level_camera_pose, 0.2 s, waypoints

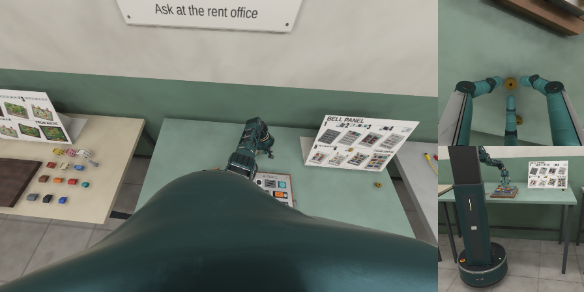R 229 824 402, 0 100 0, -97 0 26, 38, tips 0 -27 152, 24 14 152, -24 14 153. Base. Head -7 62. Camera 1707, 0 88 47, 100 0 0
R557706350500600500403500526038t500500500i500500500m500500500 B500500500 E500500

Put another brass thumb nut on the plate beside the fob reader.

R557709350500600500404500526038i499500500
